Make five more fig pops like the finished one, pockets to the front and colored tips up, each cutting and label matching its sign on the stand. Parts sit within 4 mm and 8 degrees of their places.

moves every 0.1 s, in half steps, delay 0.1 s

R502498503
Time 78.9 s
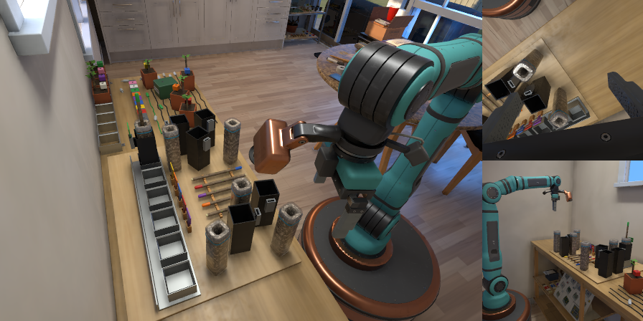C542 R546596327500600500506500400110

R493492504500506500500
R481486508497514499486
R455488515496530498500
R430500524493548497465
R404520532493566497500
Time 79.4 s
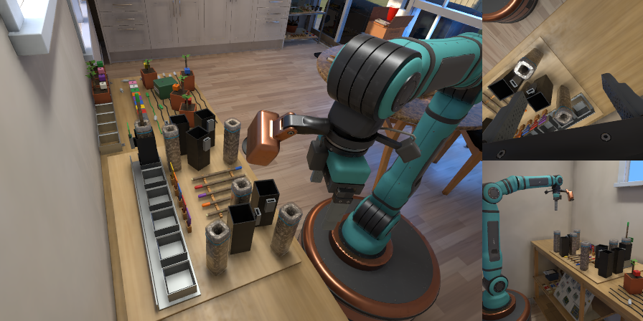C542 R540594328501600498490498400075

R387536535493578497474
R379546538492582495500
R375552539492584495481
R375558539492582495500
R378560539493582497500
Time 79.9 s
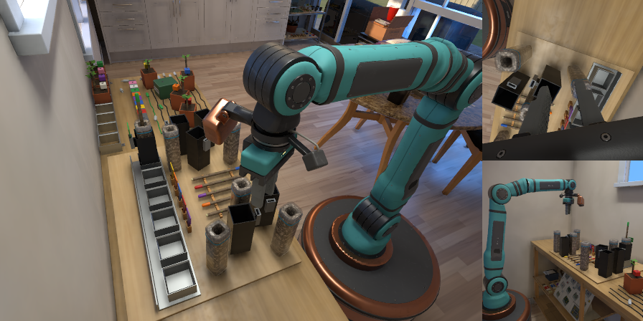C542 R513605336502600491434495425032

R378564539493582497500
R379564538492582498488
R379568538491580497500
R381570537491578497500
R384574537492578495500
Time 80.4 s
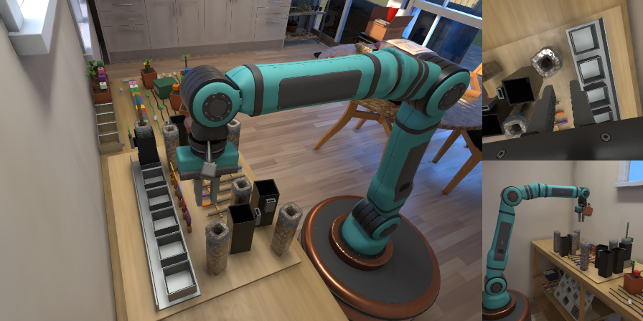C542 R485620343498599485403494478020

R385576536493576497500
R387578535493576497500
R389582534493572497500
R396588534493568497500
R406592532493562497500
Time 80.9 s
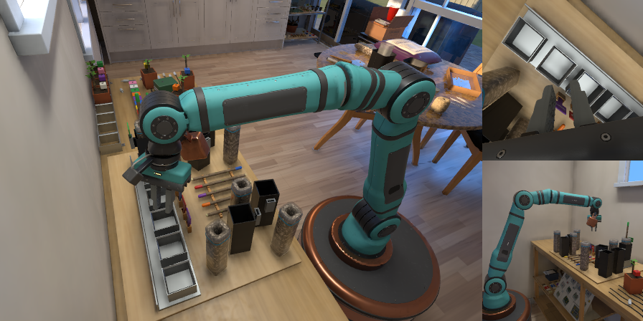C542 R462636350492598483405498530020

R428586525494548499500
R455572515497532499500
R477548508500516500500
R493522504
hold
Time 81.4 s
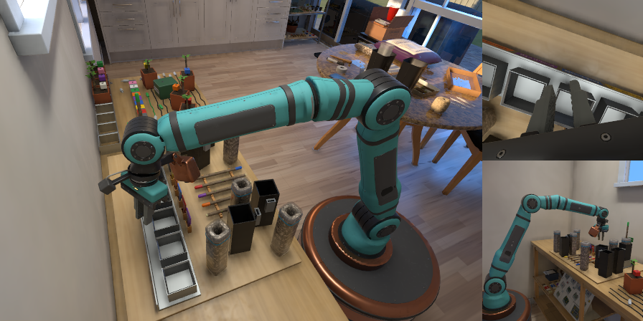C542 R449654354489598483418500557020

hold
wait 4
R504494502
hold
hold
hold
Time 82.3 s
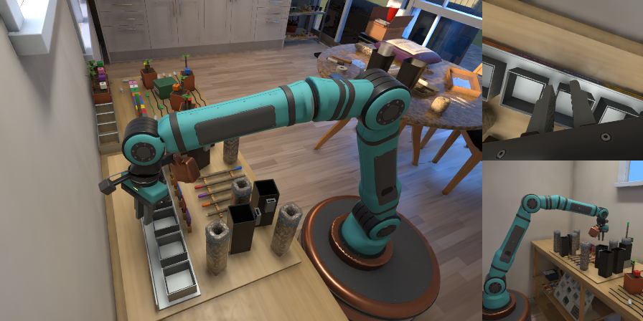C542 R449653354488598483418500557020

R502496503
R510486505500492500500
R521474510503480501500
R541470516508456502500
R560474526514436500500
R578484533517416501500
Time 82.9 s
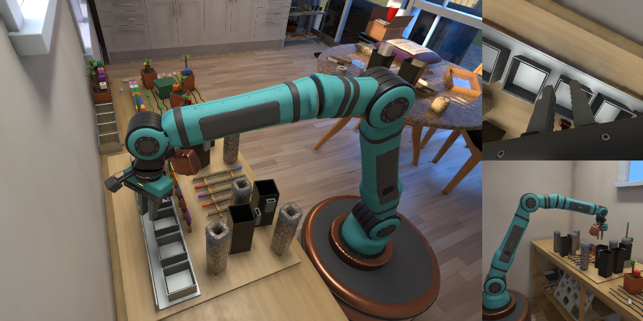C542 R455649356491599485407497537020

R586490537519406500500
R587496539519406500500
R581498536519412500500
R565502530516430499500
R546502520512450500500
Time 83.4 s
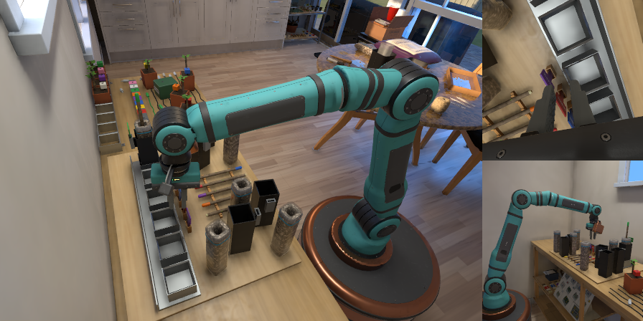C542 R472649364498600496405497470020

R526500511507472500500
hold
R504496502
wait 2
R503516501499502503500
R504538502498502504500
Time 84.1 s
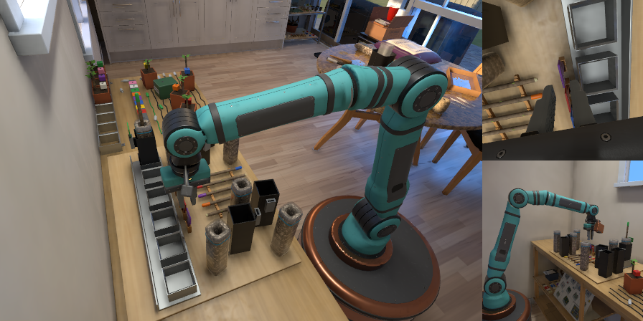C542 R475649366498600499409498459020

R503560501496502505500
R501566502
R500562500499500503500
R500550500
R500528500
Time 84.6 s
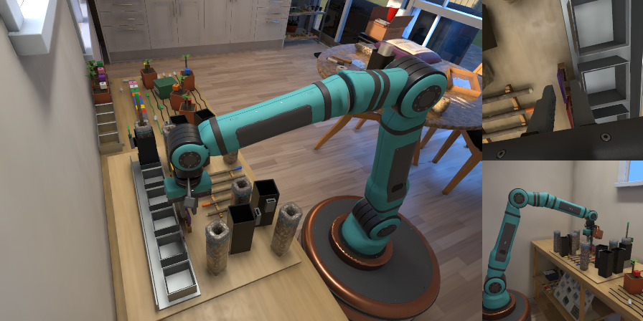C542 R475662366496600498409495460020

hold
hold
R501498502500500500480
R501498502
hold
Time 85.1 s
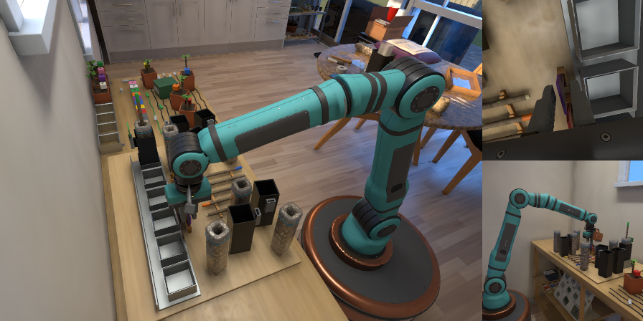C542 R475665366496600498409495459007

hold
hold
hold
R503472501
R503442501
R503402501
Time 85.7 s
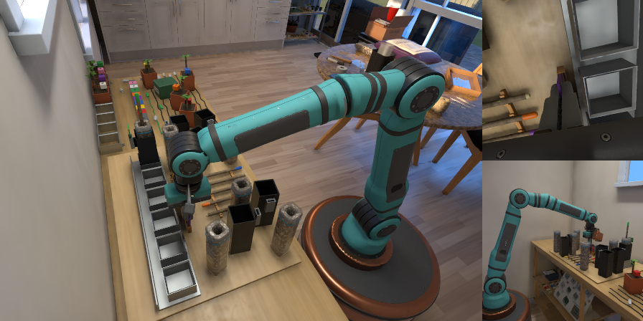C542 R475662366496600498409495459002

R506376501498498501500
R516360502500490500500
R530358502500480500500
R552366502502464499500
R570374502502450499500
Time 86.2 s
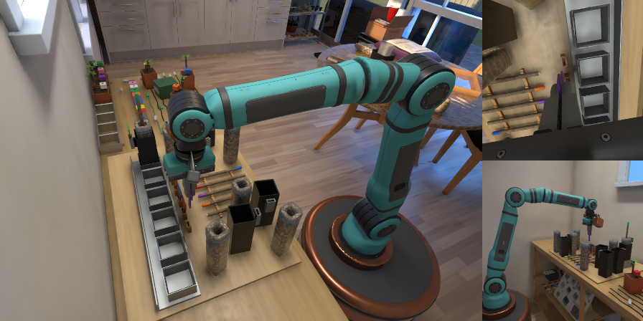C542 R479633366496600498414495450002

R595390503502434499500
R612406504502422499500
R626428504503412498500
R636448504503404498500
R641474504503400498500
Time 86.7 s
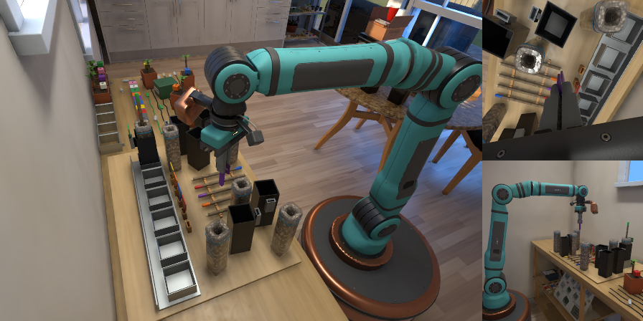C542 R504614366498600498457497410002

R641496504502402496500
R623522506502414496500
R600542504502430496500
R566554502502452499500
R539552501500472500500
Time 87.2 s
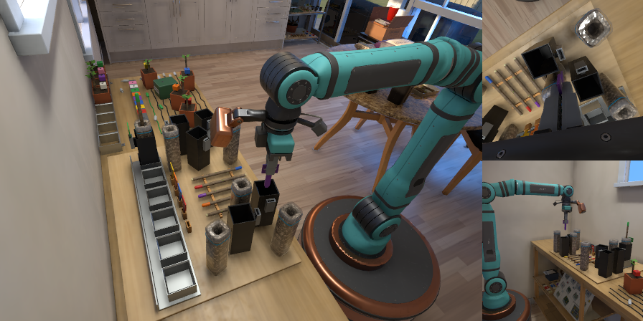C542 R529619367501600500518500402002

R517536501500488500500
hold
R503502501
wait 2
R503512501
R503526501
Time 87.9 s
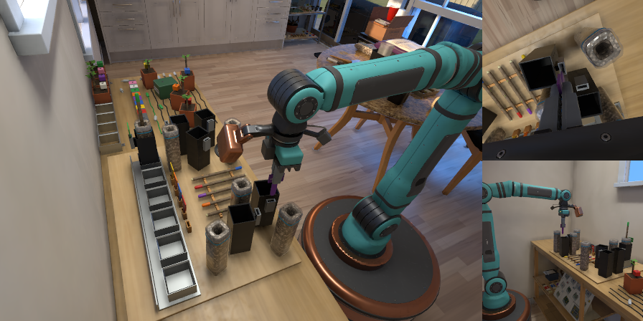C542 R531624367501600500523500403002

R503538501
R501540502
R501542502
R501542502
R503540501
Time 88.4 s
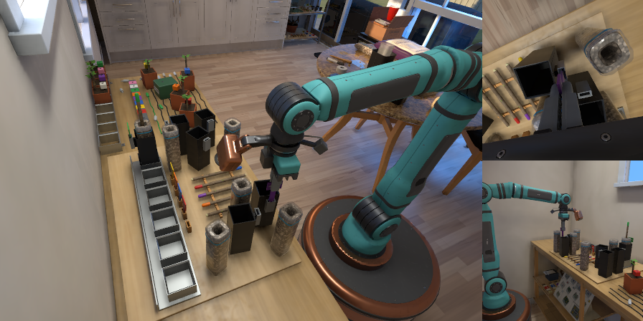C542 R531633367501600500523500403002

R503536501
R503524501
R501510502500500500510
R501500502500500500508
hold
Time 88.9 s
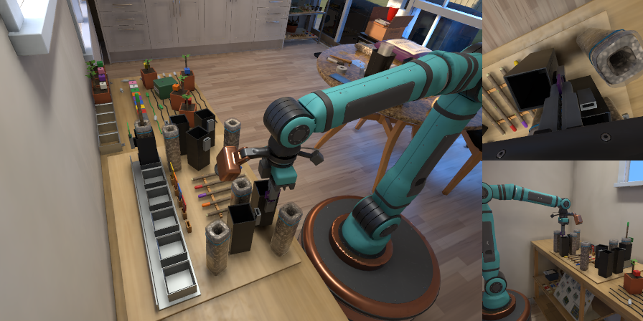C542 R531639367501600500523500403012

hold
hold
hold
hold
R503474501
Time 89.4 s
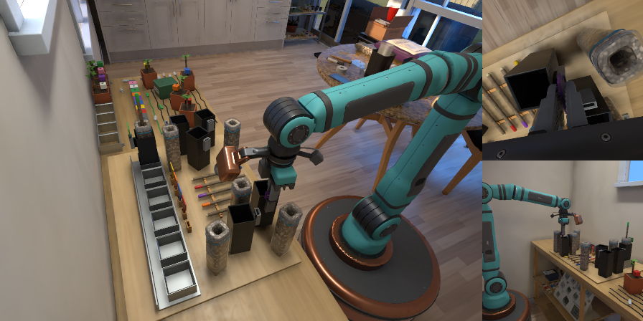C542 R531639367501600500523500403009

R503448501
R501424502
R497418502500504500500
R479434504500514500500
R458456508500530500505
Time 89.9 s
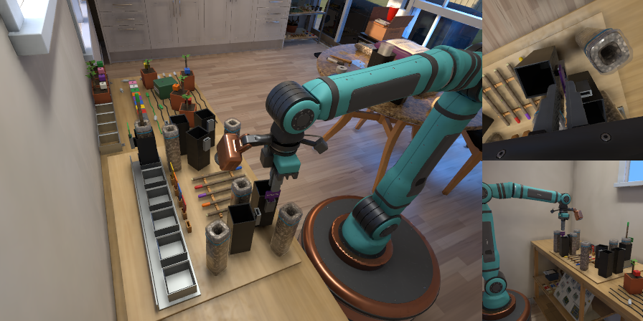C542 R530626368501600500522500402009

R425484513500548500500
R402502518498566501500
R383520521498578501500
R374532522498584501506
R372542523501584502500
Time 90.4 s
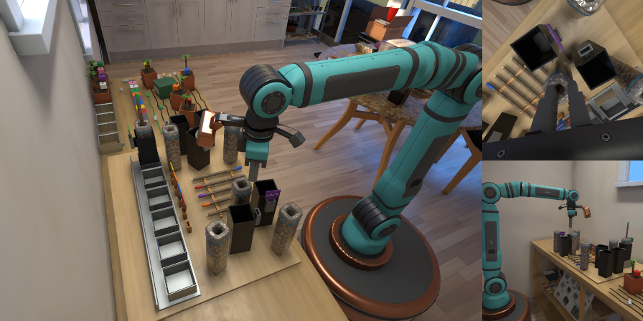C542 R511625371500600499478499402021

R372548523501584502500
R377554523501582502500
R381560522499580503500
R390566521500574500500
R404568517500564500500
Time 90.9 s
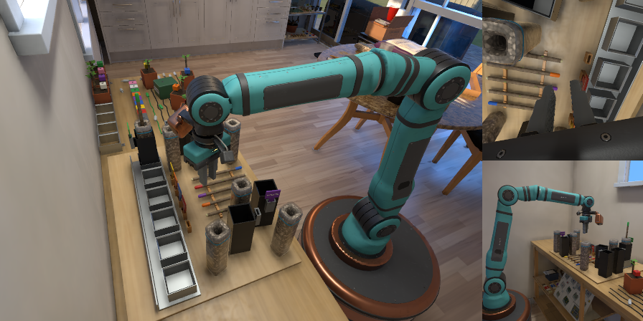C542 R483637375499600499424499435020

R430564514500546500500
R458554508499530503500
R483532504
hold
hold
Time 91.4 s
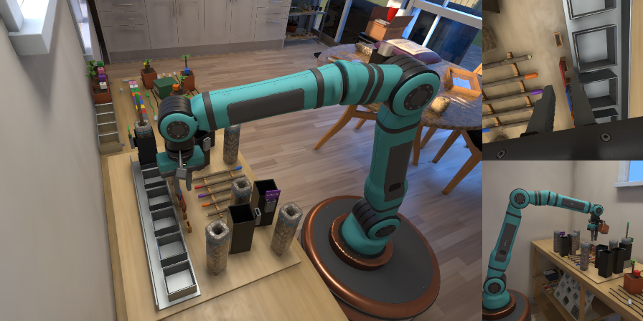C542 R470649377499600499409498459020

hold
R501516502499500503500
R504536502499502506500
R504558502
R503566501
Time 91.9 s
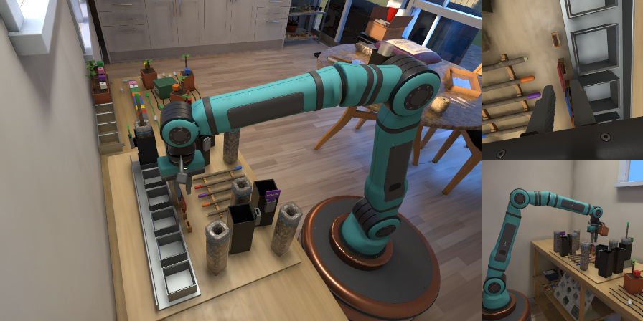C542 R471655377496600498409496460020

R500562500499500503500
R498552501
R501528502
hold
hold
